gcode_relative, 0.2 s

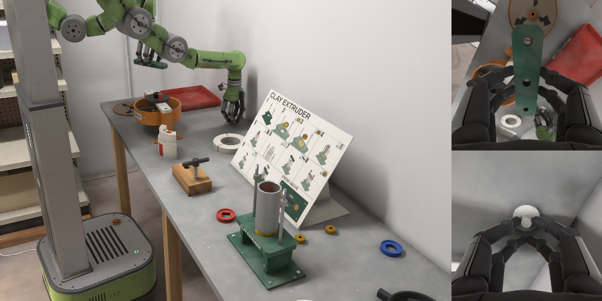R 613 -168 28, 0 0 -100, 97 24 0, 15, tips 19 -15 147, 18 16 146, -18 6 147, -18 -8 147. L 357 92 247, -1 0 -100, 88 48 0, 34, tips 18 25 146, 18 -25 147, -18 -25 146, -18 25 146. Base. Camera -349 -1572 756, 49 74 -46, 84 -54 2

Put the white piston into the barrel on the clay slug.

T1 G91 G1 X0.0 Y0.0 Z0.0 A0.0 B0.0 C0.0 S0.0
T1 M100 (thumb) 0.0 15.1 -5.9
T1 M100 (index) 0.0 -18.5 -7.8
T1 M100 (middle) 0.0 -18.8 -10.4
T1 M100 (ring) 0.0 15.1 -9.5
T2 G91 G1 X0.0 Y0.0 Z0.0 A0.0 B0.0 C0.0 S18.6
